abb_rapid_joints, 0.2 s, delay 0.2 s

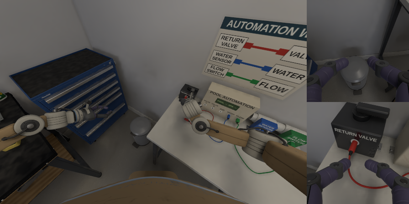R joints 41 23 -75 94 47 -79 132, 544 -224 92, 76 -25 -60, -31 -95 0, 20, tips 0 -19 146, 0 18 147. L joints 22 62 -43 105 -25 -6 149, 468 278 90, 63 -54 -56, -64 -76 0, 28, tips 0 22 146, 0 -22 147. Torso joints 585. Base. Head 0 49. Camera 95 2 592, 66 0 -75, 0 -100 0
T_ROB_R: MoveAbsJ [41.5,23.3,-74.8,94.0,47.3,-79.3,131.7], vmax, fine, tool0;
T_ROB_R: g_MoveTo 20.4;
T_ROB_R: Set_thumb [0.0,-18.8,146.5];
T_ROB_R: Set_index [0.0,18.2,146.5];
T_ROB_L: MoveAbsJ [22.4,62.5,-42.7,104.7,-24.8,-6.2,148.9], vmax, fine, tool0;
T_ROB_L: g_MoveTo 27.7;
T_ROB_L: Set_thumb [0.0,22.5,146.1];
T_ROB_L: Set_index [0.0,-21.9,146.5];
Set_torso [585.1];
Set_base [0.0,0.0,0.0];
Set_head [0.0,48.7];

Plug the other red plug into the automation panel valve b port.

T_ROB_R: MoveAbsJ [24.8,36.2,-58.3,110.1,25.4,-62.8,132.3], vmax, fine, tool0;
T_ROB_R: g_MoveTo 19.7;
T_ROB_R: Set_thumb [0.0,-18.5,146.8];
T_ROB_R: Set_index [0.0,18.0,146.8];
T_ROB_L: MoveAbsJ [22.5,62.5,-42.7,104.7,-24.9,-6.2,149.0], vmax, fine, tool0;
T_ROB_L: g_MoveTo 28.0;
T_ROB_L: Set_thumb [0.0,23.3,146.1];
T_ROB_L: Set_index [0.0,-22.5,146.5];
